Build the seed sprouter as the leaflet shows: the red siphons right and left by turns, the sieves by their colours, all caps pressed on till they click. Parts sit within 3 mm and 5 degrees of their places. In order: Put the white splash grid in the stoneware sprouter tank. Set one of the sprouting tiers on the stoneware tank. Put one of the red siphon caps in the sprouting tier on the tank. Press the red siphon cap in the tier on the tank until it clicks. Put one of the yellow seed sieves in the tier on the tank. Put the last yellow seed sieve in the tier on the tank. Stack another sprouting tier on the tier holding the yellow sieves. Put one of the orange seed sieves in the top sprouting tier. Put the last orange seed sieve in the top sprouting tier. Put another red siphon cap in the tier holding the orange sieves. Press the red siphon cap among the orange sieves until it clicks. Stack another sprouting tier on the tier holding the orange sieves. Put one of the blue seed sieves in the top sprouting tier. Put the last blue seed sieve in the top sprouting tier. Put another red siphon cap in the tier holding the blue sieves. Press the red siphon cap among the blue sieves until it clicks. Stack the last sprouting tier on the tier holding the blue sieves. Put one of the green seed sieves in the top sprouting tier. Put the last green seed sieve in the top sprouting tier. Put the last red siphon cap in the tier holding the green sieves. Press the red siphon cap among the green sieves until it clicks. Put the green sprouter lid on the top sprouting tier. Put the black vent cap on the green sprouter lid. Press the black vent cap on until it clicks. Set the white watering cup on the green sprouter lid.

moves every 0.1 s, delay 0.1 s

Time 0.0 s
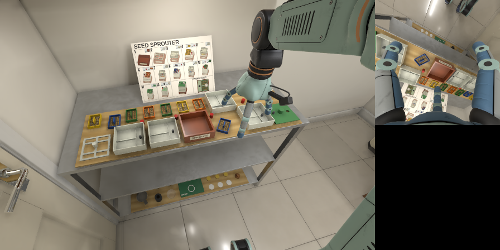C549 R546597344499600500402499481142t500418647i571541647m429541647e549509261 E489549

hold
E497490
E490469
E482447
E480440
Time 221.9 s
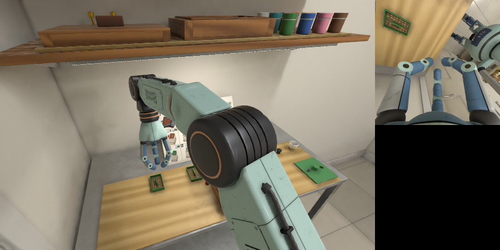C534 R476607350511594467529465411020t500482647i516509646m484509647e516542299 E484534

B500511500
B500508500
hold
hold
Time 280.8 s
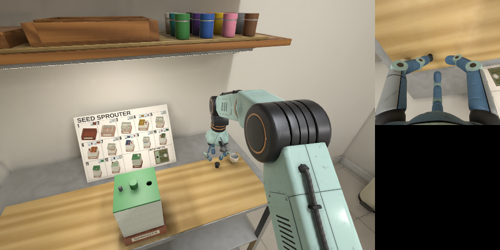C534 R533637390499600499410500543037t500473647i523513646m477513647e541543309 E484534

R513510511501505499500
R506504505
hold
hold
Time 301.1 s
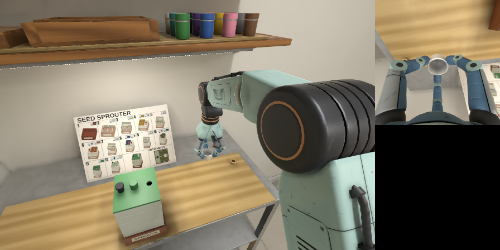C534 R518615372500600501407500537038t500474646i523514646m476514646e539528292 E484534

R461480469500496500500
R460480469499496501500
R460481470499496501500
R460481470500496501500
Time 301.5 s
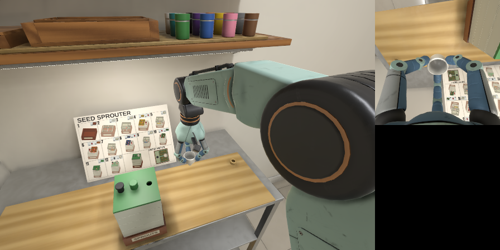C534 R501607358500600501405500531038t500474646i523514646m476514646e536523282 E484534

R459480469500496500500
R460480469499497500500
R460481470499497501500t500508498i490493496m512495496
R464483473500497501500
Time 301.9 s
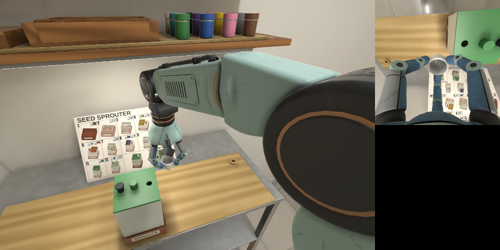C534 R483598345500600501404500526038t500474646i523514646m477514646e533520275 E484534

R469485476500497500500
R477489482499497500500
R486494489499498501500
R494497496
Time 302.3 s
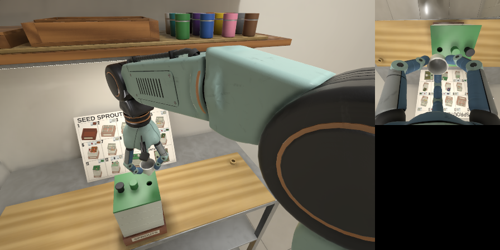C534 R471592335500600501402500522038t500473646i524513646m477514646e531520272 E484534

Ri488495496m510494496
R500500500
hold
hold
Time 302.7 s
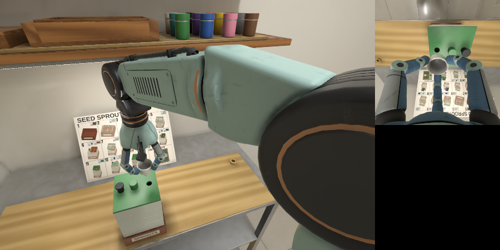C534 R470592335500600501402499522038t500474646i524513646m477514646e530520272 E484534

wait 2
R501506500499500499500
R502513499
R501518500499499499500
R501520500
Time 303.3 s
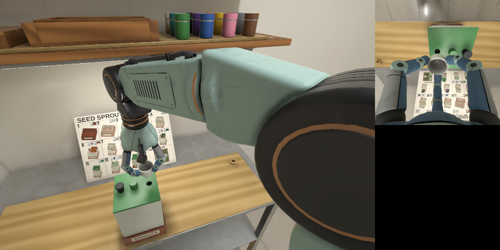C534 R470594334500600500402500522038t500474646i524513646m477514646e530520272 E484534

R500518500500500500500
R500514500
R500510500
R500509500t500506498i491496497m508495497
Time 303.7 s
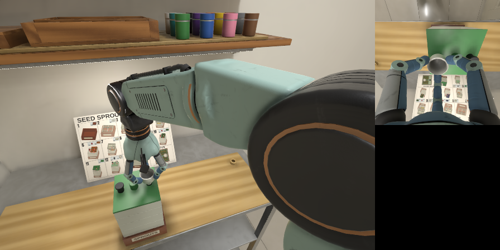C534 R471602334501600500402501521038t500474646i524513646m477514646e529521273 E484534

R500506500t500502499i497498499m503498499
Rt500499500i501500500m499501500
Rt500497500i503502500m498502500
Rt500495500i504502500m496502500
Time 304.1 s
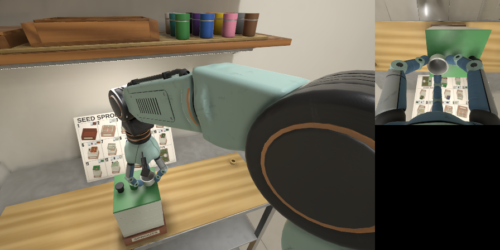C534 R471604334501600500402501521040t500472646i525514646m476514646e529521274 E484534

Ri503502500m497502500
hold
hold
Rt500499500m499500500
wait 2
R500494500
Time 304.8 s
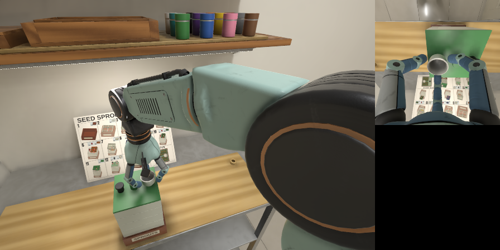C534 R471604334501600500402501521049t500467646i528516646m472516646e529521274 E484534

R500487499t500494500i506503500m494503500
R502479497t500482500i516509500m484509500
R506473494t500472500i525515500m475514500
R512473487t500464500i531518500m469518500
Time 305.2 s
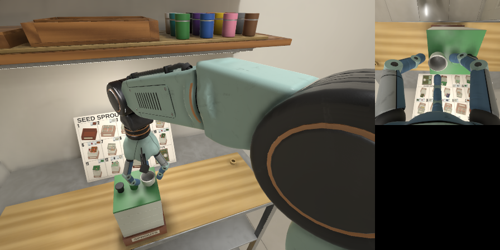C534 R471599334501600500402501521062t500460647i533519647m466519647e530520272 E484534

R518476480t500470500i530517499m471517499
R522482476t500481500
R524485474t500491500
R525486473500500500500t500495499m497502500
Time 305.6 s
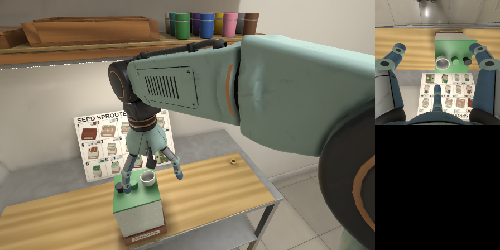C534 R478589326500600500402500521141t500422647i569539647m432539647e538516264 E484534

R525487473t500498499
R524488473
R522490476
R517492481
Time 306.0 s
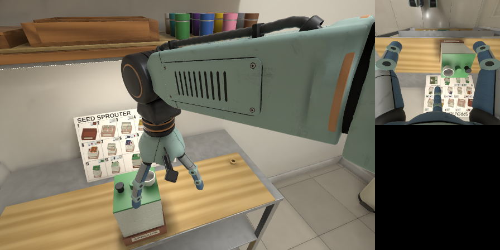C534 R489583315500600501402500521142t500418646i571541646m429541647e549512252 E484534

R511495488
R505497494
hold
hold
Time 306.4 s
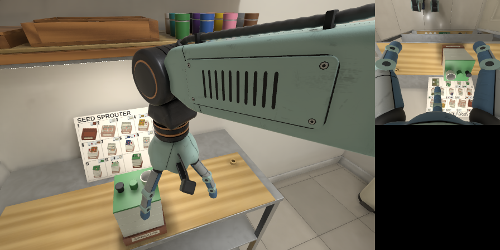C534 R494581308500600500402500521142t500418646i571541646m429541647e555512247 E484534

hold
hold
hold
hold
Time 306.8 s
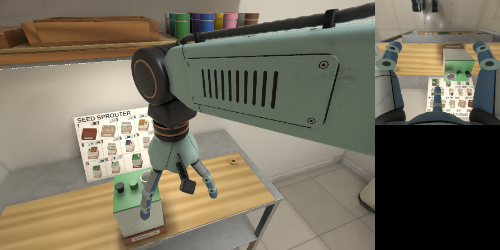C534 R494581308500600500402500521142t500418646i571541646m429541647e555512247 E484534

hold
hold
hold
hold
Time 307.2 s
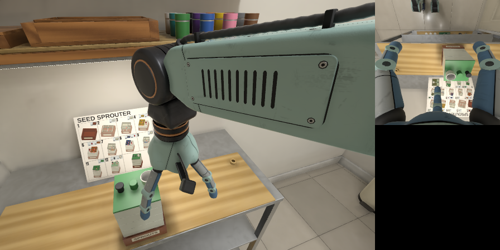C534 R494581308500600500402500521142t500418646i571541646m429541647e555512247 E484534

done
